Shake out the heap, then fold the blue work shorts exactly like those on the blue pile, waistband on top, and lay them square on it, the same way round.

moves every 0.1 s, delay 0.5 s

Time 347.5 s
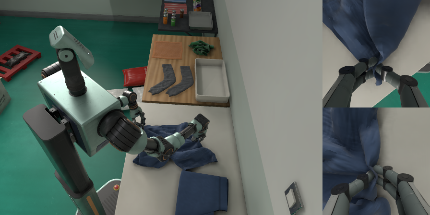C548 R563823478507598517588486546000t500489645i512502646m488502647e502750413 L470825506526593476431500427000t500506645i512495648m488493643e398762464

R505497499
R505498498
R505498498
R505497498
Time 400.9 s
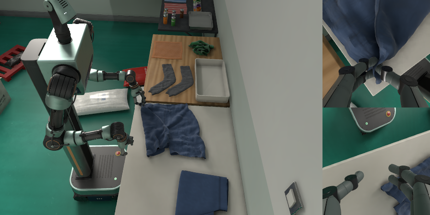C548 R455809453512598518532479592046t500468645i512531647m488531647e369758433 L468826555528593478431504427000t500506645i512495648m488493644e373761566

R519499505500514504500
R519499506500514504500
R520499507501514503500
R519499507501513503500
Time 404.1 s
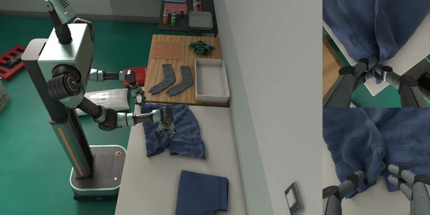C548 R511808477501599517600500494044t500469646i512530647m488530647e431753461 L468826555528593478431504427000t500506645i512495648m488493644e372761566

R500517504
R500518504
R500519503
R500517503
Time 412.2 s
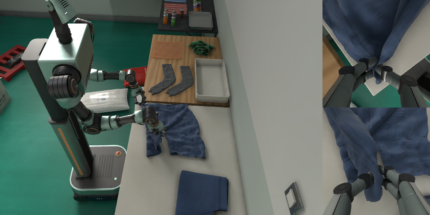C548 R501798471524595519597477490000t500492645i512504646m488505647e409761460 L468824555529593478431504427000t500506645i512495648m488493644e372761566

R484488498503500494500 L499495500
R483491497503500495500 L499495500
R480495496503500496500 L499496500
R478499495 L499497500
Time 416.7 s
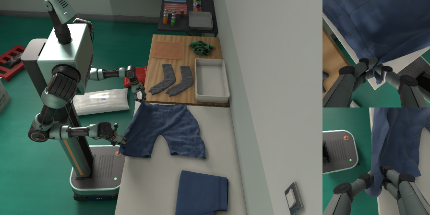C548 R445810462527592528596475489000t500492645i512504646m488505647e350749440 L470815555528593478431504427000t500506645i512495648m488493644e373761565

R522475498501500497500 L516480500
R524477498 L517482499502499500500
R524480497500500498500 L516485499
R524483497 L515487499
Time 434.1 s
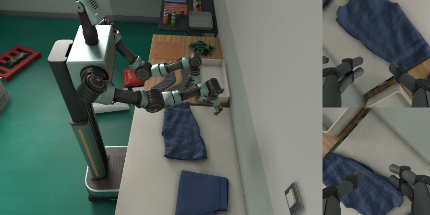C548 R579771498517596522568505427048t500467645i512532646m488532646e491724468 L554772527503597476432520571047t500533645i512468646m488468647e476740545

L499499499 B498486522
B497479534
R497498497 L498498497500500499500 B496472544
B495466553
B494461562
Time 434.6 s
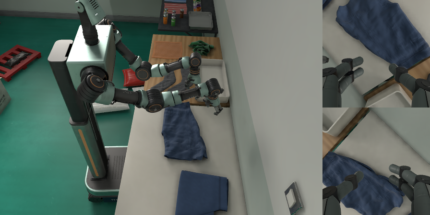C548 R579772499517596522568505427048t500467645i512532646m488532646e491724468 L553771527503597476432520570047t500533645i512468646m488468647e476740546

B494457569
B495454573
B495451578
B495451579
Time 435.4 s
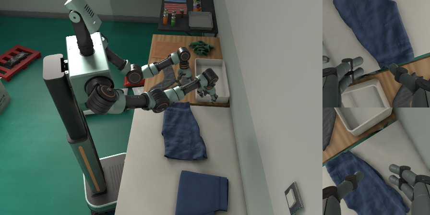C548 R573771522510596526586505450048t500467645i512532646m488532646e498724468 L540771542511597478415521548047t500533645i512468646m488468647e460740537

B495463559
B496469550
B496475541
B497481531
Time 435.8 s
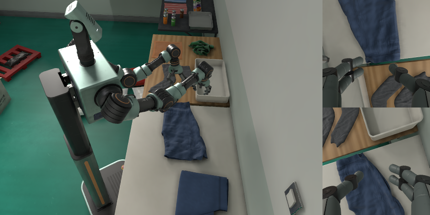C548 R564771539504596528596505471048t500467645i512532646m488532646e503724469 L528771551516597481406521527047t500533645i512468646m488468647e451740528

B498488520
hold
hold
hold
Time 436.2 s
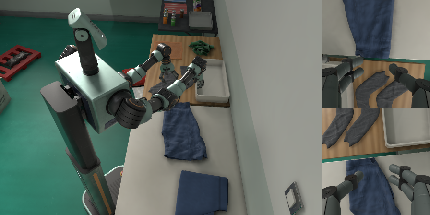C548 R554771550498596528599505489048t500467645i512532646m488532646e507724471 L516771555519597484403520509047t500533645i512468646m488468647e445740519

hold
hold
hold
hold
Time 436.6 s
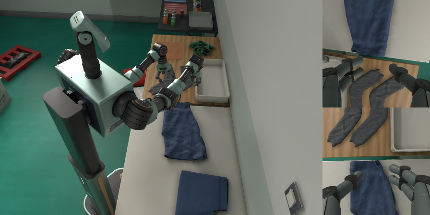C548 R550771554496596528600505496048t500467645i512532646m488532646e509724472 L512771557520597486402520502047t500533645i512468646m488468647e443740516

R499502499e502500501 L499502499e501502502
R499508499e502506501 L499508500e501508502
R499514499e502513501 L499515500e501514502
R499520499e502517501 L499520500e500519502
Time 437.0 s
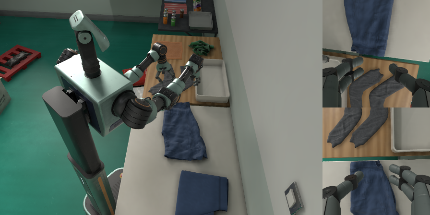C548 R550771555497596528600505496048t500467645i512532646m488532646e509724472 L512771557520597485402521503047t500533645i512468646m488468647e443740516

R499525499e502519500 L499524499e500521501
R499524498e502519500 L499524499e500521501
R499520498e502518501 L499521499e500519502
R499518499e502517501 L499519499e501519502
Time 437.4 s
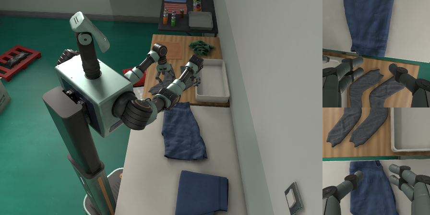C548 R550773555497596528600505496048t500467645i512532646m488532646e509726472 L512773557520597485402521503047t500533645i512468646m488468647e443742516

R499520499e502518501 L499520499e501520502
R499520499e502518501 L500520499e501520502
R499520499e502518501 L500520499e501520502
R499519499e502518501 L499519499e501519502
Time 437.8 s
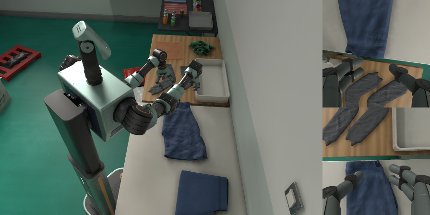C548 R550784554496596528600505496048t500467645i512532646m488532646e509735471 L512783557520597485402520503047t500533645i512468646m488468647e443751515

R499519499e502518501 L499519499e501520502
R499519499e502518501 L499519499e501519502
R499519499e502518501 L499519499e501519502
R499519499e502518501 L499519499e501519502
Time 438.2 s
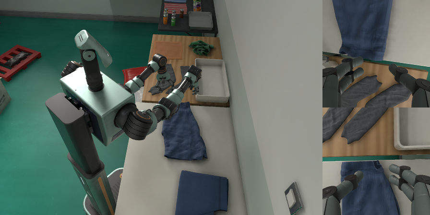C548 R550793554497596528600505496048t500467645i512532646m488532646e509744471 L512793557520597485402520503047t500533645i512468646m488468647e443760515

R499519499e502518501 L499519499e501519502
R499516498e502518501 L499517499e501519502
R499510498e502516501 L499511500e502516503
R499505499 L500504500
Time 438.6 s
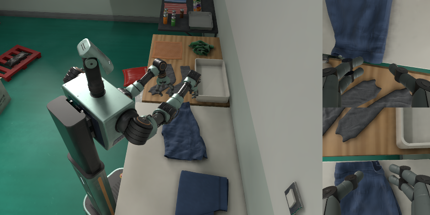C548 R550802555497596528600505496048t500467645i512532646m488532646e509753471 L512801557520597485402520503047t500533645i512468646m488468647e443769515

hold
L499499499
hold
L499500499
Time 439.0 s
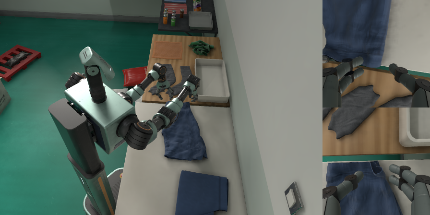C548 R550810555497596528600505496048t500467645i512532646m488532646e509762471 L512810557520597485402520503047t500533645i512468646m488468647e443778515

Rt500501500i500499500m500499500 Lt500498500i500502500m500503500
R499500499500499500500t500503500i500497500m500498500 L500501499t500495499i500504499m500504499
R499502499500497500500t500501500i500499500m500499500 L500503499499500501500t500499500i500501500m500502500
R498504499499496499500 L501504500498500502500t500494499i500505499m500505499
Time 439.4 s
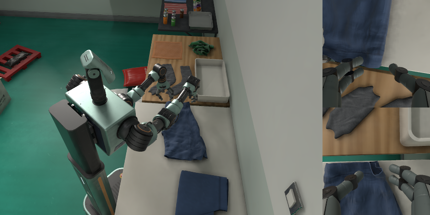C548 R550811555497596528600505496048t500467645i512532646m488532646e509764472 L512811557520597485402521503047t500533645i512468646m488468647e443780516

R498505500499496499500 L502505501498500502500t500485496i500512498m500512497
R498506500499496499500 L501507501498500501500t500499500i500501500m500501500
R498508500499495499500 L501509500498501501500t500505501i500498501m500496501
R498509499499495500500 L501509499497501502500t500509503m500493502
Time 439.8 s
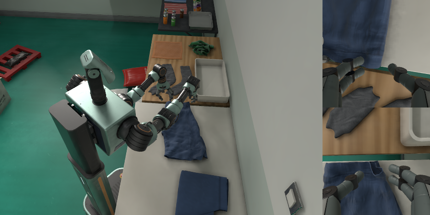C548 R550812555496596528600505497045t500468645i512531647m488531646e509764472 L512812557520597485402520503042t500530645i512470646m488471646e443780516

R498510499499495500500 L501510499497500502500i500497501
R498512499500496499500 L501512500498500502500
R497512499 L501512500499501502500
R496512498500499500500 L500511499499501503500
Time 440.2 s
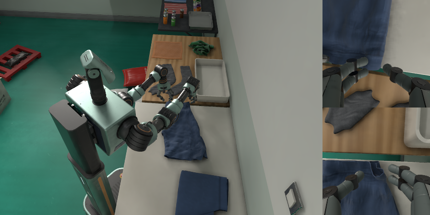C548 R550815555496596526600504503045t500468645i512531647m488531646e509763472 L513815558517597482402518502029t500523643i512476645m488477645e444778518

R497511498 L500511499
R498510499 L500511499500500502500
R498510499 L500511499500500502500
R498507498 L500507499
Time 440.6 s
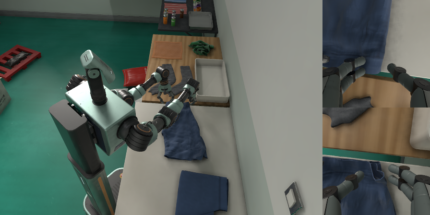C548 R549820555495597525600503509046t500468645i512531647m488531646e510761473 L514820558514597478401515503041t500530646i512472646m488471647e444777520

hold
hold
hold
hold
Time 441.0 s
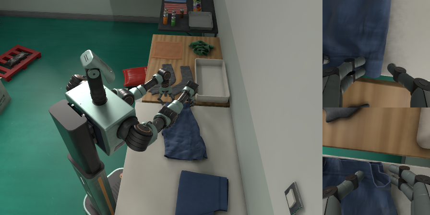C548 R548825555494597524599503510046t500468645i512531647m488531646e510761473 L514825558510597477401511503041t500530646i512471647m488471647e445775522

R498500499
R498501499
R499501500
R499501500
R499501499
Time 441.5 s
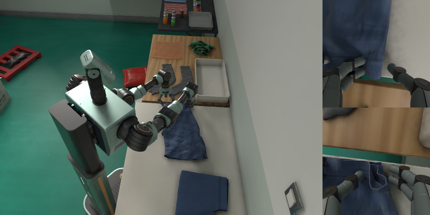C548 R548827555494597525599503510046t500468645i512531647m488531646e510761473 L514827557509597477401510503041t500530646i512471647m488471647e445775522

R498501498
L499499500
hold
hold
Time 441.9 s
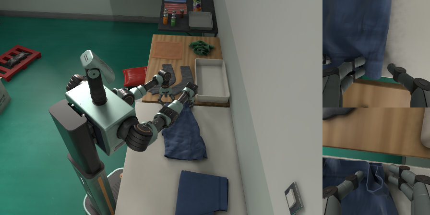C548 R548828556494597525599503510045t500468645i512531646m488531646e511760473 L514827557509597477401510503041t500530646i512471647m488471647e445775522

R498501498m500501501
Rt500502501i500498500m500498501
Rt500504500i500495500m500496500
Rt500505500m500495500
Rt500506500i500495500m500495500
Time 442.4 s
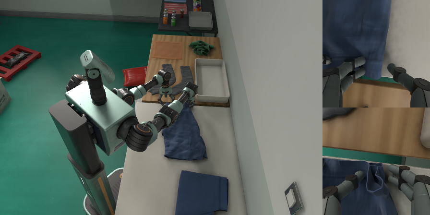C548 R548828556495597525599503510045t500468645i512531647m488531646e511760473 L514827558510597477401511503041t500530646i512471647m488471647e445775522

Rt500505500i500495500m500495500
Rt500505500i500495500m500495500
Rt500506500i500495500m500495500
R499502498i500495500m500495500
Rt500506500i500495500m500496500
Rt500506499i500495500m500496500
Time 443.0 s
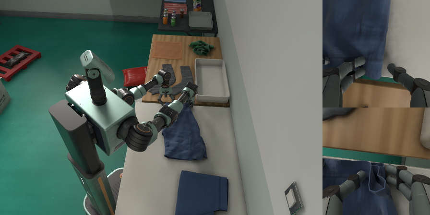C548 R548828556495597525599503510036t500473646i512526646m488527646e511760473 L514827558510597477401510503041t500530646i512471647m488471647e445775522

R499503498t500506499i500495500m500496500
Rt500501499i500495500m500496500
R499502497i500495500m500496501
Ri500495500m500496500
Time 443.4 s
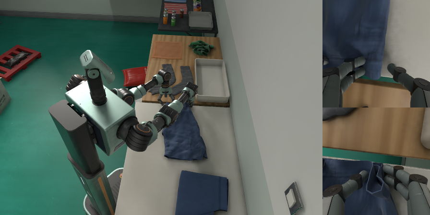C548 R548828556494597525599503510027t500477646i512520647m488522646e511759473 L514827558510597477401511503041t500530646i512471647m488471647e445775522

Ri500495500m500495500
Rt500501500i500494500m500494500
Rt500501500i500494500
Ri500494499m500494500
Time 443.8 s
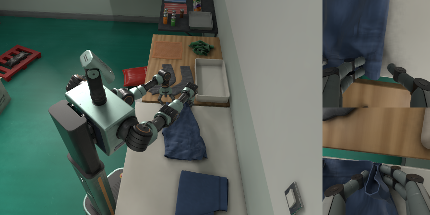C548 R548828556494597525599503510021t500479646i512515647m488519646e511758474 L514827558510597477401511503042t500530646i512471647m488471647e445774522

Rt500501500i500493499m500493499
Ri500493499
Rm500493500
Ri500495500m500494500
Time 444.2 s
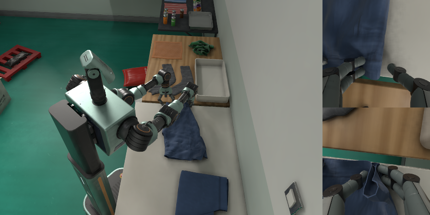C548 R548828556495597525599503510019t500477646i512511647m488516647e511759473 L514827558510597477401511503042t500530646i512471647m488471647e445774522

Rm500494500
R497503498m500493500
Rm500493499
Rm500493499
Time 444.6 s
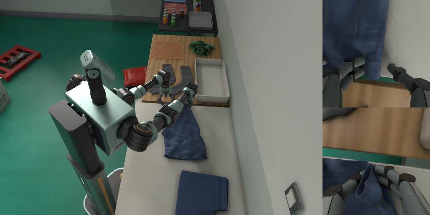C548 R548828556495597525599503510014t500477646i512505647m488511647e511759473 L514827558510597477401510503042t500530646i512471647m488471647e445775522

R497503497t500511497i500492496m500492496
Rt500523491i500483491m500484491
Rt500532484i500477485m500478486
Ri500478486m500479487
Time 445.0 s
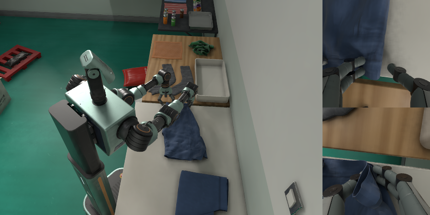C548 R549828556495597525599503510010t500477646i512502647m488506647e511759473 L514827558510597477401510503042t500530646i512471647m488471647e445775522

Rm500480488
R499502498
hold
R499502498
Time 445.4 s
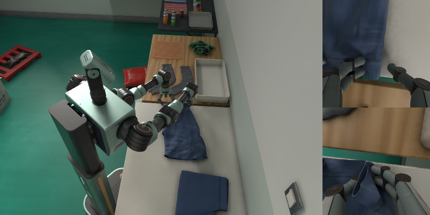C548 R548828556494597525599503510002t500481645i512499646m488501645e511759473 L514827558510597477401510503042t500530646i512471647m488471647e445775522

hold
hold
hold
R498503498
hold
